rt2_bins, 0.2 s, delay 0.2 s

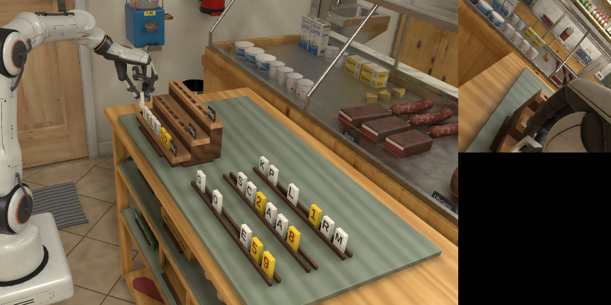R 533 407 127, 18 -11 -98, 98 2 18, 7, tips 22 52 177, 33 81 178, 8 80 178, -15 61 79, -31 59 72. Base. Camera 86 -1033 784, 42 75 -51, 89 -45 6

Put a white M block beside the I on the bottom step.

0 128 128 128 128 128 128 255 126 128 127 128 128 128 128 128 128 128 128 128 128 128 128 128 128 128
